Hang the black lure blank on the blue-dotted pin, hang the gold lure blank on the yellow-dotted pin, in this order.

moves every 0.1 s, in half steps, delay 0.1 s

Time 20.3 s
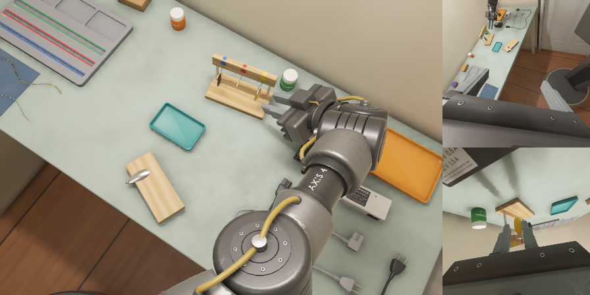C571 R526668334445564553430500428024e512602251 L355592280574567503468539414110e255568246

R527460450500500500536
R516456437
R506454424
R500454422
R497458427
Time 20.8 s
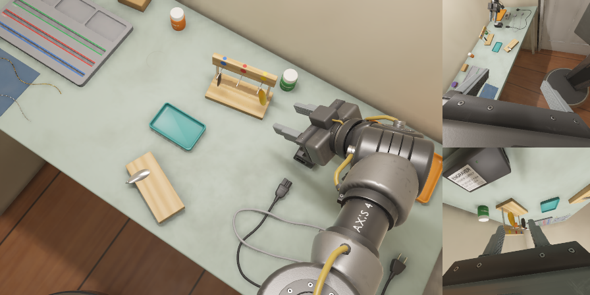C571 R532658320446565554430500429057e520594237 L355592280574567503468539414110e255568246

R495470445
R496480463
R498490484
R499494494
hold
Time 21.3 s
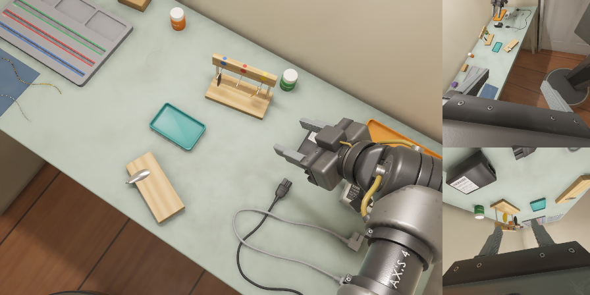C571 R532652310446564554430500429060e525592224 L355592280574567503468539414110e255568246

hold
hold
hold
hold
hold
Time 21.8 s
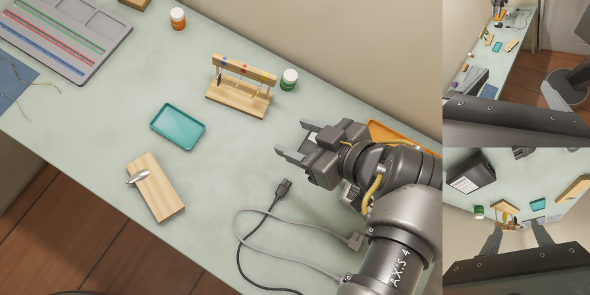C571 R532652310445565554430500429060e525592225 L355592280574567503468539414110e255568246

hold
hold
hold
hold
hold
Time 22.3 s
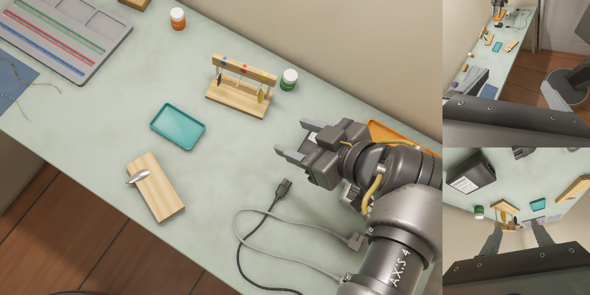C571 R532652310445565554430500429060e525592225 L355592280574567503468539414110e255568246

hold
hold
hold
hold
hold
